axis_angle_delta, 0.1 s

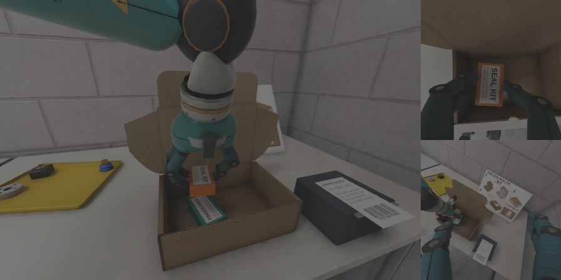R 397 -226 440, 72 38 -59, 63 -70 32, 126, tips 0 -75 146, 12 74 147, -12 74 147. L 452 9 110, 39 7 -92, 15 -99 -1, 39, tips 0 27 145, 12 -29 146, -12 -29 146. Base. Camera 201 -2 276, 94 -2 -35, -2 -100 0

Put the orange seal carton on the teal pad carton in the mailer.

right position: 0.0 0.0 0.0; rotation: 0.61 -0.45 0.65 0.1; index: 0.0 0.0 0.0; middle: 0.0 0.0 0.0
left position: 0.2 -0.6 -3.9; rotation: -0.40 -0.53 0.74 1.0; gripper: 2.4; thumb: 0.0 -2.0 -0.7; index: 0.0 2.0 -0.6; middle: 0.0 1.5 -0.4
base: 0.0 0.0 0.0
